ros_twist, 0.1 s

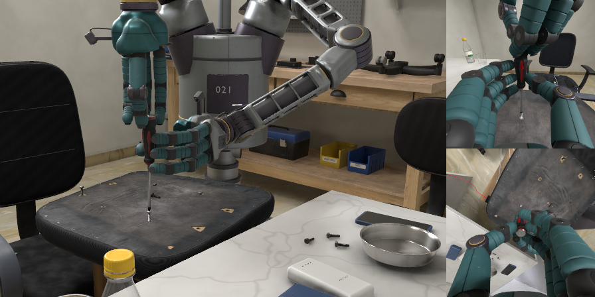R 835 -260 229, 0 1 -100, -100 7 0, 20, tips 0 -24 231, 37 7 232, 0 24 235, -37 15 234. L 827 -239 139, 75 -67 -1, -67 -75 0, 19, tips 0 26 232, 37 -27 234, 0 -22 235, -37 -16 235. Camera 2074 -178 461, -97 8 -25, 8 100 1

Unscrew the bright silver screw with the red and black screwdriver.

right_twist: {linear: {x: 0.009, y: 0.000, z: 0.010}, angular: {x: -0.03, y: -0.05, z: -0.14}}
right_gripper: {position: 0.006}
right_thumb: {thumb_x: 0.000, thumb_y: -0.040, thumb_z: 0.020}
right_index: {index_x: 0.000, index_y: 0.000, index_z: 0.000}
right_middle: {middle_x: 0.000, middle_y: 0.050, middle_z: 0.020}
right_ring: {ring_x: 0.000, ring_y: 0.033, ring_z: 0.009}
left_twist: {linear: {x: 0.000, y: 0.000, z: 0.000}, angular: {x: 0.00, y: 0.00, z: 0.00}}
left_gripper: {position: 0.005}
left_thumb: {thumb_x: 0.000, thumb_y: 0.000, thumb_z: 0.000}
left_index: {index_x: 0.000, index_y: 0.000, index_z: 0.000}
left_middle: {middle_x: 0.000, middle_y: 0.000, middle_z: 0.000}
left_ring: {ring_x: 0.000, ring_y: 0.000, ring_z: 0.000}
